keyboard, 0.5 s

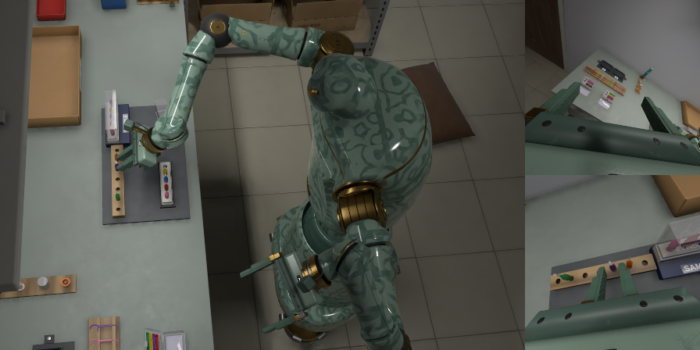R -254 1730 1032, -68 73 -8, -11 0 99, 23. L 103 1376 506, -81 53 -25, -40 -20 89, 110. Base. Camera 2573, 7 86 50, 100 -8 0

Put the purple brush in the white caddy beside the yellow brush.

R> a13 f14 s1
